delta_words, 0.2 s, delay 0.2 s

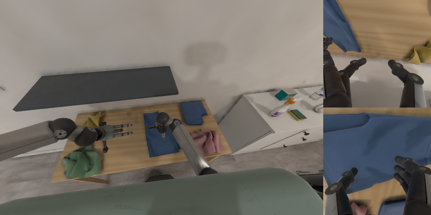R -3 739 354, -4 99 16, -27 -17 95, 86, tips 0 -56 145, 23 48 147, 0 48 147, -23 48 146. L -283 600 290, 5 85 52, -99 9 -6, 50, tips 0 35 145, 23 -102 130, 0 -33 147, -23 -102 129. Base. Head -6 52. Camera 803, 0 79 61, 100 0 0

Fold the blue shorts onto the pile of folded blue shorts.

R left 3 down 9 away 5 tipnear 4 cw 2 tipright 1 close 23t500514500i500490500m500490500r500490500 L right 0 open 1t500500500i500499500m500500500r500500500 B500500500 E500499
